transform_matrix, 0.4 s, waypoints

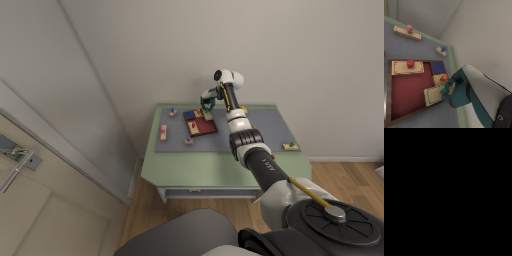R 631 -356 79, -1 -1 -100, 77 64 -1, 6, tips 15 31 124, 16 60 125, 6 45 64, -10 42 57, -22 42 52. Base. Camera 99 -35 622, 60 -26 -76, -38 -93 2
matrix: -0.643 0.766 -0.013 0.631 0.766 0.643 -0.006 -0.356 0.003 -0.014 -1.000 0.079; gripper: 0.006; thumb: 0.015 0.031 0.124; index: 0.016 0.060 0.125; middle: 0.006 0.045 0.064; ring: -0.010 0.042 0.057; little: -0.022 0.042 0.052
base: 0.000 0.000 0.000

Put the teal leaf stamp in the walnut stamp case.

matrix: -0.640 0.768 -0.022 0.631 0.769 0.640 -0.011 -0.356 0.005 -0.024 -1.000 0.071; gripper: 0.000; thumb: 0.016 0.038 0.123; index: 0.017 0.052 0.123; middle: 0.006 0.044 0.064; ring: -0.010 0.043 0.057
